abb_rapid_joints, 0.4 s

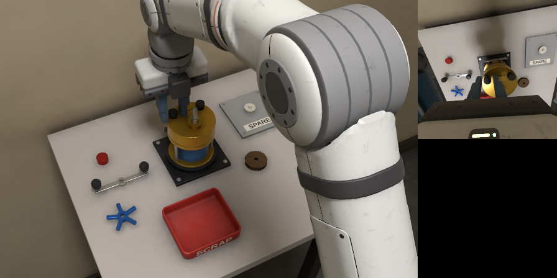R joints 0 33 88 0 60 2, 647 -2 119, 0 0 -100, -5 -100 0, 26. Torso joints 368. Camera 92 220 763, 56 -30 -77, -44 -90 3
MoveAbsJ [0.2,32.5,87.7,0.2,59.6,2.4], vmax, fine, tool0;
g_MoveTo 25.7;
Set_torso [368.0];

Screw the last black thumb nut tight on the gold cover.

MoveAbsJ [0.2,32.8,87.1,-0.1,60.3,-43.4], vmax, fine, tool0;
